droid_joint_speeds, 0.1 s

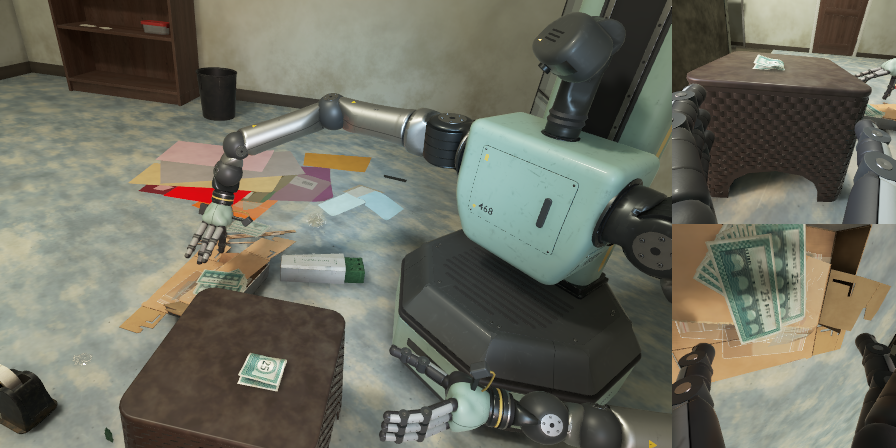R joints 83 79 -102 73 -53 17 44, 536 -592 135, 34 20 -92, 65 66 38, 126, tips 0 -74 145, 23 102 130, 0 72 147, -23 103 129. L joints -9 54 -31 131 3 0 127, 475 83 267, 69 -72 -1, -72 -69 0, 126, tips 0 76 145, 23 -74 147, 0 -74 147, -23 -74 147. Torso joints 9. Camera 857 370 841, -53 -68 -51, -81 57 8

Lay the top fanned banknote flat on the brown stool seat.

[-0.14, 0.13, 0.02, 0.02, 0.32, 0.16, 0.02, 0.11, 0.000, 0.036, 0.005, 0.000, 0.000, 0.000, 0.000, -0.035, 0.001, 0.000, 0.000, 0.000, 0.00, 0.00, 0.00, 0.00, 0.00, 0.00, 0.00, 0.00, 0.000, 0.000, 0.000, 0.000, 0.000, 0.000, 0.000, 0.000, 0.000, 0.000, 0.000, 0.000, 0.000]
